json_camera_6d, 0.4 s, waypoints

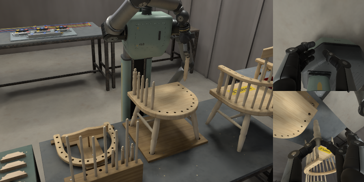R 321 -229 1480, 24 86 45, 37 -51 77, 9, tips 0 -15 145, 23 79 145, 0 12 146, -23 79 145. L 256 217 2195, -5 88 47, 33 46 -82, 20, tips 0 20 145, 23 -18 146, 0 -18 146, -23 -18 146. Base. Camera 1566, 3 -87 -48
{"right": {"position": [0.321, -0.229, 1.480], "rotation": [-0.898, 0.015, 0.440, 0.371, -0.512, 0.775], "gripper": 0.009, "thumb": [0.000, -0.015, 0.145], "index": [0.023, 0.079, 0.145], "middle": [0.000, 0.012, 0.146], "ring": [-0.023, 0.079, 0.145]}, "left": {"position": [0.256, 0.217, 2.195], "rotation": [0.944, -0.116, 0.310, 0.328, 0.463, -0.824], "gripper": 0.020, "thumb": [0.000, 0.020, 0.145], "index": [0.023, -0.018, 0.146], "middle": [0.000, -0.018, 0.146], "ring": [-0.023, -0.018, 0.146]}, "base": [0.000, 0.000, 0.000]}

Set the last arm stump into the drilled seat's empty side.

{"right": {"position": [0.307, -0.226, 1.475], "rotation": [-0.901, 0.016, 0.433, 0.367, -0.505, 0.781], "gripper": 0.000, "thumb": [0.000, -0.008, 0.142], "index": [0.023, 0.079, 0.145], "middle": [0.000, 0.000, 0.141], "ring": [-0.023, 0.080, 0.145]}, "left": {"position": [0.257, 0.217, 2.195], "rotation": [0.944, -0.117, 0.310, 0.328, 0.463, -0.824], "gripper": 0.020, "thumb": [0.000, 0.020, 0.145], "index": [0.023, -0.019, 0.147], "middle": [0.000, -0.019, 0.147], "ring": [-0.023, -0.019, 0.147]}, "base": [0.000, 0.000, 0.000]}
